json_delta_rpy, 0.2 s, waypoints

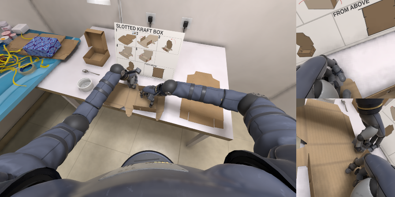R 482 -21 730, -14 20 -97, 81 59 0, 47, tips 16 4 124, 15 88 125, 6 44 69, -10 41 62, -21 40 56. L 613 38 716, -22 -21 -95, -96 21 17, 8, tips 18 -31 105, 18 -63 107, 6 -44 72, -10 -40 64, -21 -40 58. Base. Head -5 58. Camera 117 -5 1345, 52 -4 -85, -8 -100 0

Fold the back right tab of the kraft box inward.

{"right": {"position": {"x": -1.9, "y": -2.3, "z": -9.8}, "rotation": {"roll": -0.5, "pitch": 0.5, "yaw": 0.0}, "grip": 0.48, "thumb": {"thumb_x": -0.8, "thumb_y": 1.4, "thumb_z": 0.1}, "index": {"index_x": 0.2, "index_y": 1.1, "index_z": 0.0}, "middle": {"middle_x": 0.0, "middle_y": 0.2, "middle_z": 2.0}, "ring": {"ring_x": -0.2, "ring_y": 0.3, "ring_z": 1.3}, "little": {"little_x": 0.6, "little_y": -0.5, "little_z": 1.3}}, "left": {"position": {"x": -0.3, "y": -4.2, "z": -4.4}, "rotation": {"roll": -1.5, "pitch": -7.4, "yaw": -1.4}, "grip": 0.04, "thumb": {"thumb_x": 0.0, "thumb_y": -1.7, "thumb_z": -0.2}, "index": {"index_x": 0.5, "index_y": 4.4, "index_z": -1.4}, "middle": {"middle_x": 0.0, "middle_y": 0.0, "middle_z": -2.0}, "ring": {"ring_x": 0.0, "ring_y": -1.0, "ring_z": -2.0}, "little": {"little_x": 0.2, "little_y": 0.1, "little_z": -1.2}}}
